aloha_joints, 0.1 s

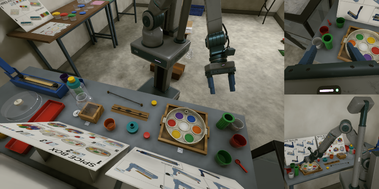R joints -83 30 -8 118 -128 23 -28, 285 558 183, 52 58 -62, 74 -68 -1, 80. Torso joints 538. Base. Camera 791 541 626, -47 -43 -77, -64 76 -4
[-1.442, 0.529, -0.145, 2.055, -2.232, 0.409, -0.482, 0.73, 0.538, 0.000, 0.000, 0.000]

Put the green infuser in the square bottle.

[-1.305, 0.644, -0.070, 1.875, -2.431, 0.223, -0.493, 0.73, 0.538, 0.000, 0.000, 0.000]
